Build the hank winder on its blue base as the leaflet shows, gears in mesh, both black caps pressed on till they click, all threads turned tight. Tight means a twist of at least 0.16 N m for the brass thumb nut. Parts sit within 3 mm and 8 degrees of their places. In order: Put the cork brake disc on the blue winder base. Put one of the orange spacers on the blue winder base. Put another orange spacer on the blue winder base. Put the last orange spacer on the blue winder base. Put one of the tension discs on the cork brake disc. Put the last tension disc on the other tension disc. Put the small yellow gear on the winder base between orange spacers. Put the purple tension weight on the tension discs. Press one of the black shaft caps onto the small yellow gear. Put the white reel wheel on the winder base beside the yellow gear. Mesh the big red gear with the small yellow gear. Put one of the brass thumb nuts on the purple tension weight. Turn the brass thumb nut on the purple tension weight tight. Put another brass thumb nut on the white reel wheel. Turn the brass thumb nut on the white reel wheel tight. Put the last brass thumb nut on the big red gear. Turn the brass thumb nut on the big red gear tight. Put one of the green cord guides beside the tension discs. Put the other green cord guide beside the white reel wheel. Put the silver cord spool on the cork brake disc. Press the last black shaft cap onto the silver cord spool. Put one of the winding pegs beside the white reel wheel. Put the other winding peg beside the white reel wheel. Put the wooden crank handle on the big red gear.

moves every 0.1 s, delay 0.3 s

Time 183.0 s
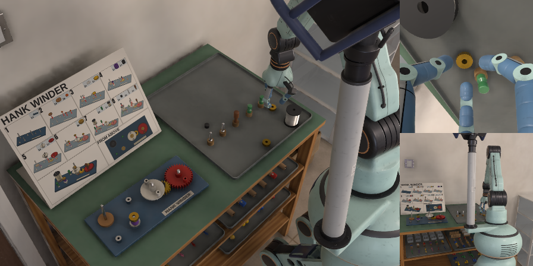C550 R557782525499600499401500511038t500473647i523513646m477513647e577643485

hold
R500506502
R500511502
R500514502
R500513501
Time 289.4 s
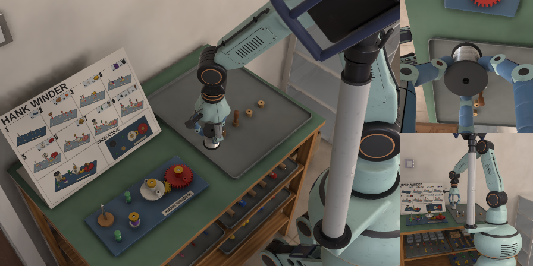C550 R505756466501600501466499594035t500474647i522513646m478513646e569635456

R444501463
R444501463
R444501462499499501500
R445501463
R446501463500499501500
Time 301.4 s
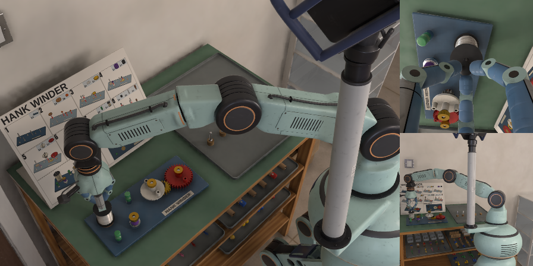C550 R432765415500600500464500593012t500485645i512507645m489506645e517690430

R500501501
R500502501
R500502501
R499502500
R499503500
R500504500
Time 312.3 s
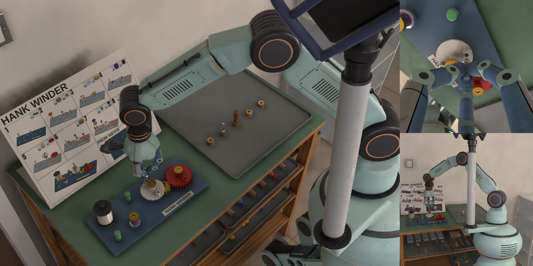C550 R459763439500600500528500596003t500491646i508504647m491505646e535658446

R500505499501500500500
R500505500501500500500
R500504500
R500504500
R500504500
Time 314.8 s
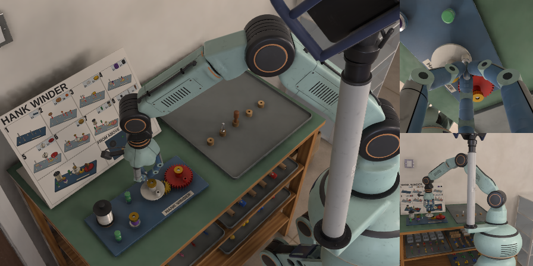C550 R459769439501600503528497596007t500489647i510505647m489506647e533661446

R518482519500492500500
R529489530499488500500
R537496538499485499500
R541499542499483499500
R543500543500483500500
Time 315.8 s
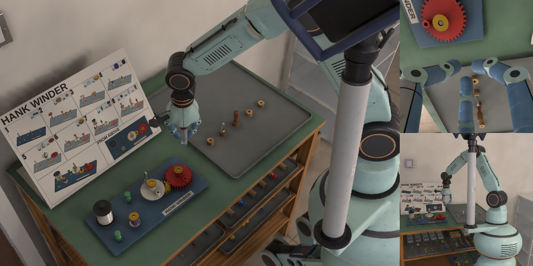C550 R485760466499600501492499600016t500484647i514508646m486508646e554644458

R541508541500483499500
R534519534500485499500
R525529526501489499500
R514529515501494499500
R505520506
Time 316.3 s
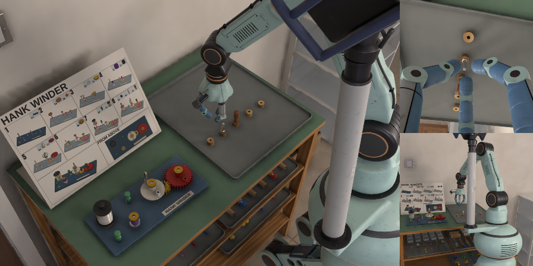C550 R509762491499600499458500591016t500484647i514508646m486508646e566639465

R502510502500499500500
hold
hold
hold
R499503500t500498500i501501500m498501500
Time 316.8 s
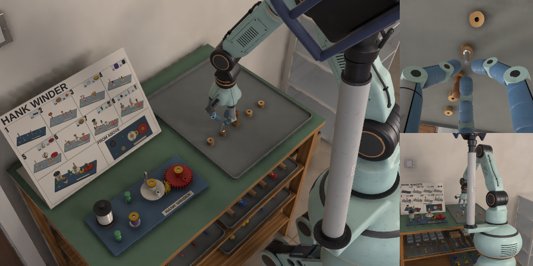C550 R515773497500600499450500587016t500484647i514508646m486508646e563642471

R498508500
R498514500
R500517500
R500514500
R500510500
R500505500
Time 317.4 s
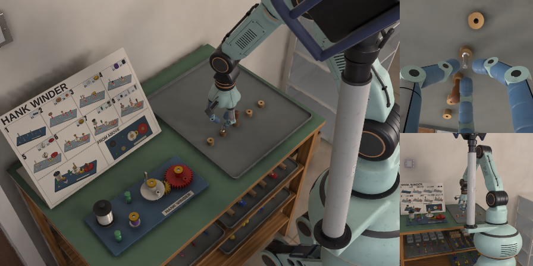C550 R514777497500600500450500587020t500482647i515509646m484509646e560644472

hold
hold
Rt500505500i496498500m504498500
hold
Rt500505500i496498500m504498500
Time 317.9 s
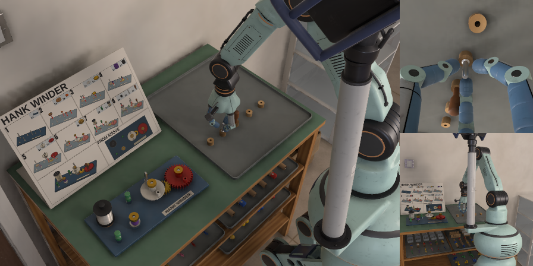C550 R515781497500600500450500587020t500482647i515509646m484509646e558646474

Rt500505500i496497500m504498500
Rt500505500i496497500m504498500
Rt500505500i496497500m504498500
Rt500501500i498499500m505497500
Rt500503498i496498497m504498497
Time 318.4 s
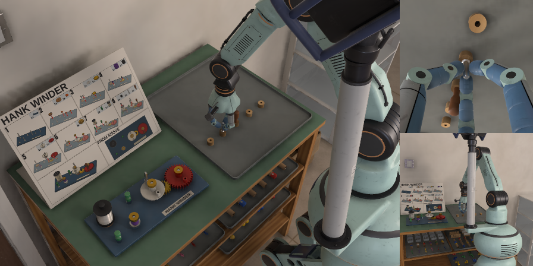C550 R515781497500600500450500587008t500489647i510506647m489506647e558646474

Rt500506496i492495494m508495494
Rt500509495i488494493m511494493
R500499500i489494494
R500491500m510494494
R499481499
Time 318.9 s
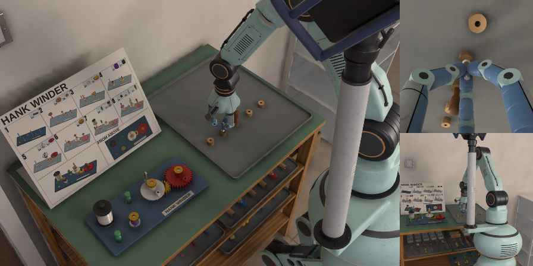C550 R515781497500600500450500587004t500491646i509505646m491505646e558646474

R496468493
R490460486500499500500
R481465473500497500500
R472476460500495499500
R465488452500495499500
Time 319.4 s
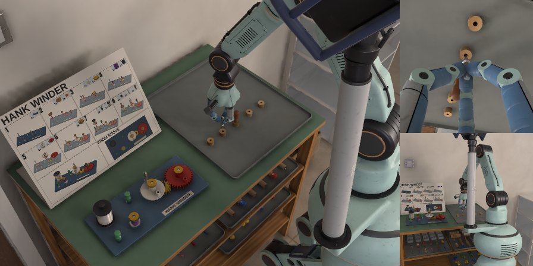C550 R513771495500600500450500587003t500491646i508505646m491505646e562642470

R462496447500494500500
R462500446499494500500
R462501446499494500500
R462501447499494501500
R462501446499495501500
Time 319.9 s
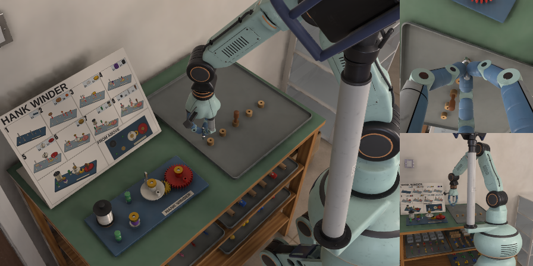C550 R499762474500600501443499582003t500491646i508505646m491505646e561640460

R462501447499495500500
R463501448499494500500
R470501457499495501500
R477501468499497501500
R487504482500498501500
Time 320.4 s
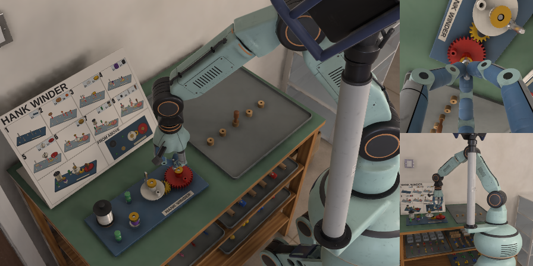C550 R477762442501600501434500575003t500491646i508505646m491505646e548647450

R495507493
R499506498
hold
hold
hold
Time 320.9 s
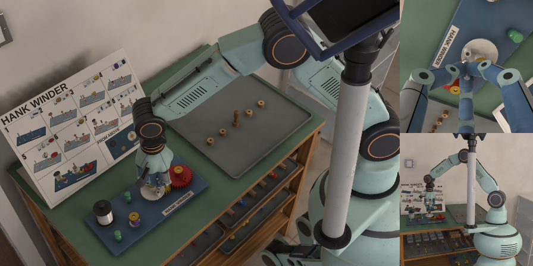C550 R469763430500600501431500572003t500491646i508505646m491505646e540653443

R499500501
R499502500500500501500
R499503500
R499504500
R499504500
R499504500
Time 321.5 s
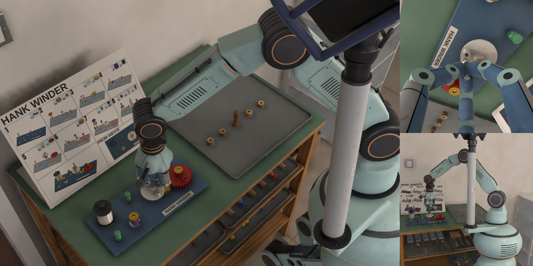C550 R468764430500600500431500572003t500491646i508505646m491505646e540653443

R500504500
R500504500
R500504500
R500504500
R500504500
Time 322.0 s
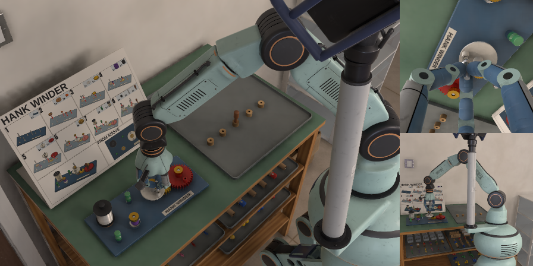C550 R468766429499600500431499572003t500491646i508505646m491505646e539654443

R500503500
R500503500
R500504500
R500503500
hold
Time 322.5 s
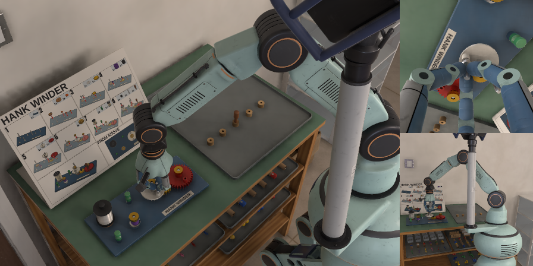C550 R468768429499600500431499572003t500491646i508505646m491505646e538655443

R500500500
hold
hold
hold
hold
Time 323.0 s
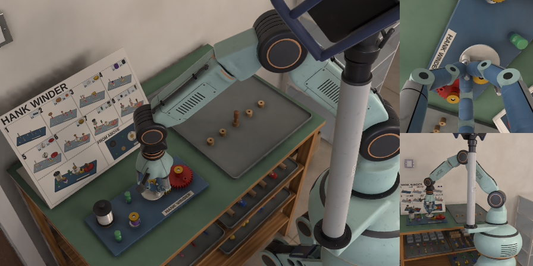C550 R468769429499600500431499572003t500491646i508504646m491505646e538655443

hold
R500500500t500505498i495497497m505497497
R500499500t500501500i499500500m501500500
Rt500498500i502501500m498501500
R500497500t500496500i503502500m497502500
R500490500t500495499i504502499m496502499
R502483503t500496500m497501500
R509480511i502501500
R517482522i501501501
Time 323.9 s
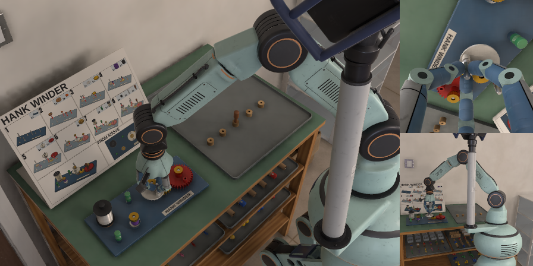C550 R468769429499600500431499572007t500489647i510505647m490506647e538655443

R526490535t500499500m500501500
R533496545
R538499549
R539500550
R538500550
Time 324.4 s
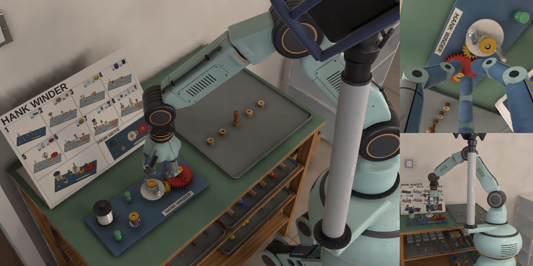C550 R475760438499600500431499572015t500485646i514508647m486507646e546647447

R538500550
R538500551
R538500551
R538500550500500499500
R539500551
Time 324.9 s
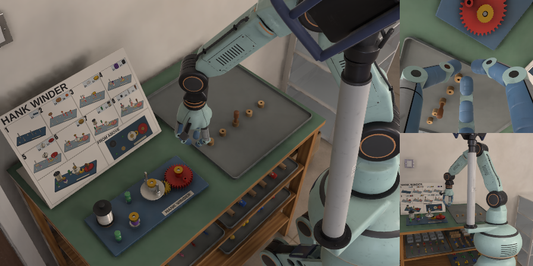C550 R495760466498600500431499572015t500484646i514508647m487508646e560639458

R537501550
R536504547
R530513540
R522522531
R513524518
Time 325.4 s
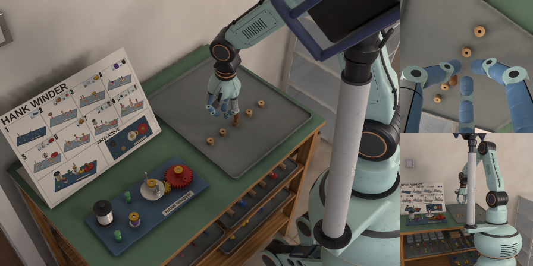C550 R515760494499600499431499572015t500484646i514508647m487508646e571636465

R505519508
R501510502501500499500
R500503500
hold
hold
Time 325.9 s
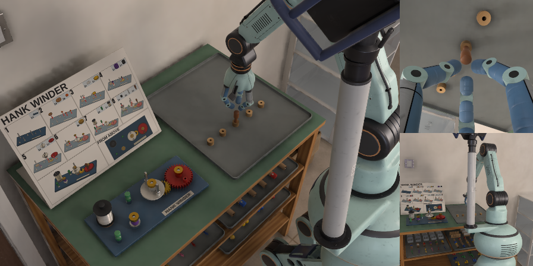C550 R526770508499600500431500572015t500484646i514508647m487508646e569640473

Rt500494500i506503500m494503500
Rt500493500i506504500
R499501499
Ri503502500
R500500500
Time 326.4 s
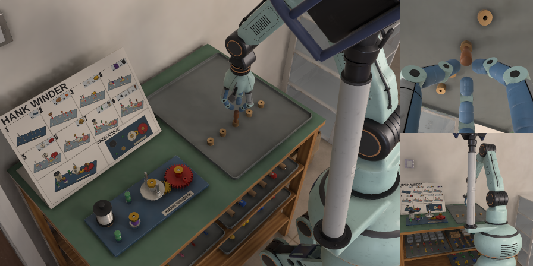C550 R526770508500600500431500572021t500481646i516509647m484509646e569640473

hold
R500500500
R500503500m499500500
R500506500
R500513500
R500519500
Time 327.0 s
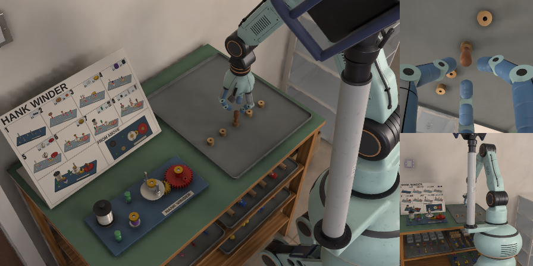C550 R525771508500600500431500572029t500477646i520512647m481511646e569640473

R500518500
R500513500
R500507500
hold
hold
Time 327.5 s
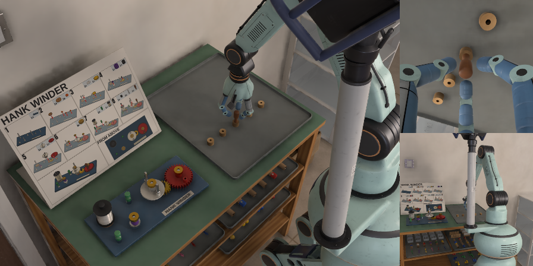C550 R525778508500600500431500572030t500477646i520512647m480511646e565644477

hold
Rt500504500i496497500m504498500
hold
Rt500504500i496497500m504498500
Rt500504500i495497500m504498500
Rt500504500i495498500m504498500
Rt500504500i495498500m504498500
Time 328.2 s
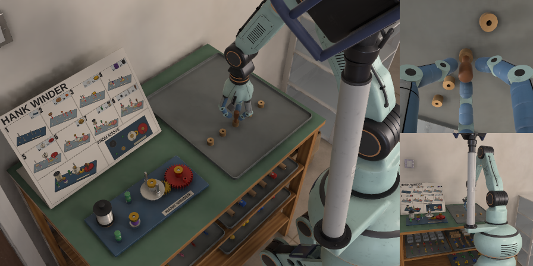C550 R525779507500600500431500572024t500480646i518510647m482510646e564644477

Rt500504500i495497500m504498500
Rt500502499i496498498m503498498
Rt500505497i493496495m507496496
Rt500508495i489493492m511494493
R500496500t500508496
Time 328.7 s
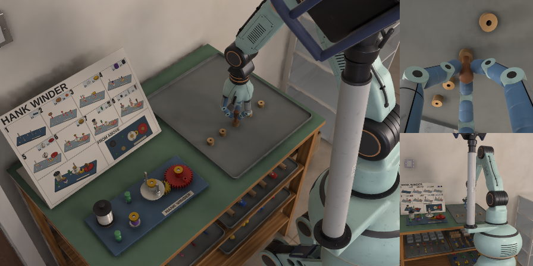C550 R525779507500600500431500572015t500485647i513507648m486508647e564644477

R500487500i490494495
R498477497m510495495
R495469491
R488471481i489495494
R479483468
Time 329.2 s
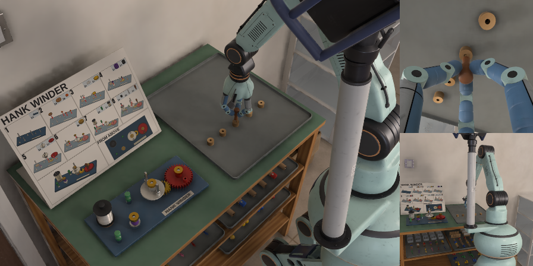C550 R525776507500600500431500572013t500485646i512506646m487507646e565643476

R473494458
R469499453
R468500451
R468501451499499500500
R468501450
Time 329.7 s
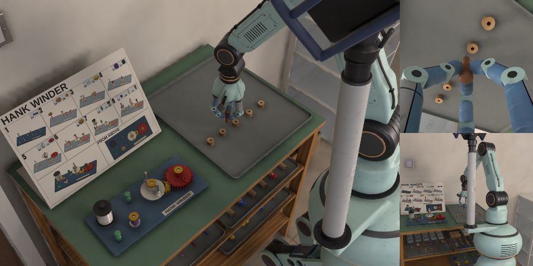C550 R517766494500600501431499572013t500485646i512507646m487507646e568638467

R468501451
R468500450
R468500451
R471501456
R477501465
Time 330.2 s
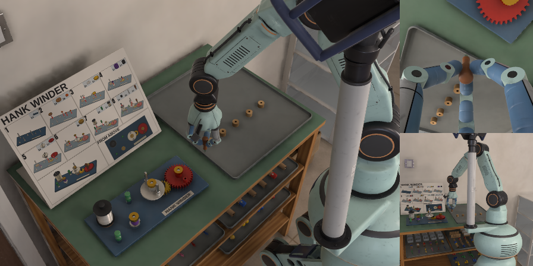C550 R499766465501600501430500571013t500485646i512507646m487507646e560640459

R485503476m509494495
R493506489
R497506497
R499503499
R500501500
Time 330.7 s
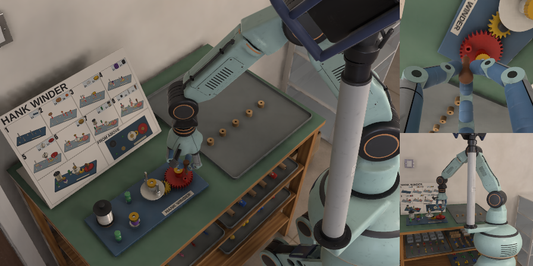C550 R487767446500600500430500571013t500485646i512507646m487507646e551644451

hold
hold
R500501500501500500500
R499503500502500499500
R499504499502500499500
R499504499
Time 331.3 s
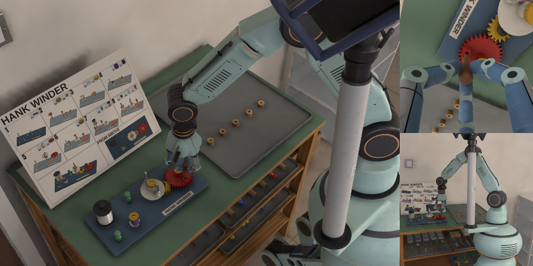C550 R487768446500600500430500571013t500485646i512507646m487507646e550645451

R499504500501500500500
R500504501
R500504500
R500504500
R500504500
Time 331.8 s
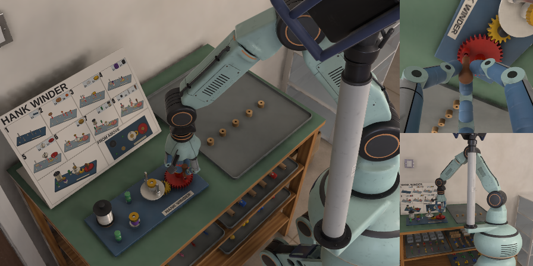C550 R486770445501600502430499571013t500485646i512507646m487507646e548646450

R500504500
R500504500
R500504500
R500504500
R500504500
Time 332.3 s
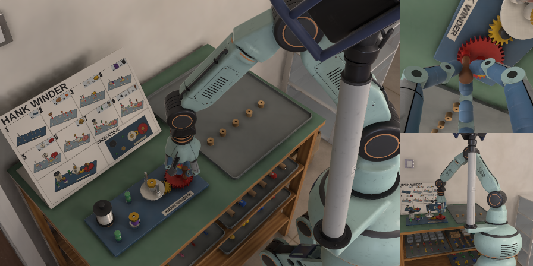C550 R486772445501600503430499571013t500485646i512507646m487507646e547647450

R500503500
R500500500
hold
hold
hold
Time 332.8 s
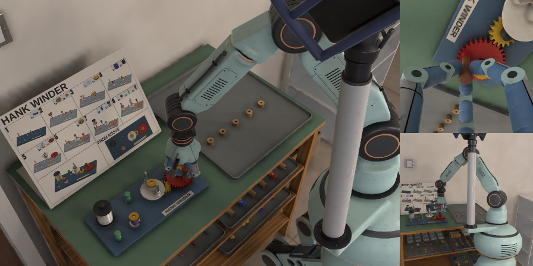C550 R486774445501600503430499571013t500485646i512506646m487507646e546648450

hold
hold
Rt500507497i491496496
R500499500t500503498i496498498m504498498
R500498500t500499500i501500500m499500500
R500497500t500497500i502501500m498501500
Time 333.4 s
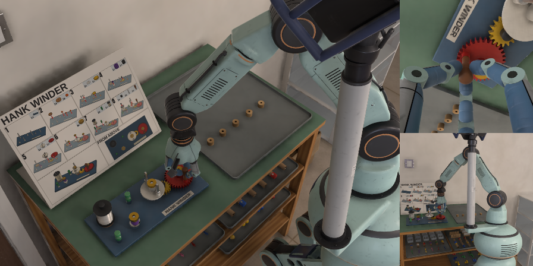C550 R486774445501600503430499571013t500485646i512507646m487507646e546648450

R500490500t500496500i504502500m496502500
R500481500t500487500i512508500m489507500
R504468500t500480500i519511500m482511500
R511458499
R521453499499500500500m491506500
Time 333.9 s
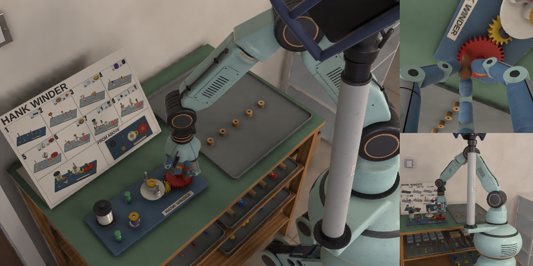C550 R486770445501600503430499571020t500481646i515508646m484509646e547647450

R529454499498500500500t500497500
R529466498498500500500
R524480498
R514494499
R506503500
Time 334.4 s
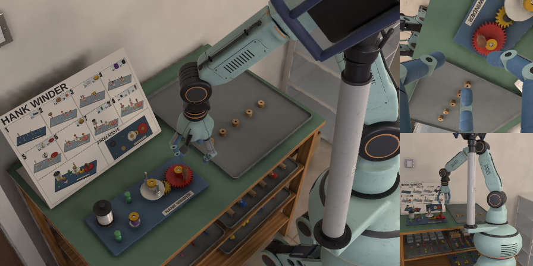C550 R496748445500600501430499571059t500462646i533519646m468519646e565636450

R501505500
hold
hold
hold
hold
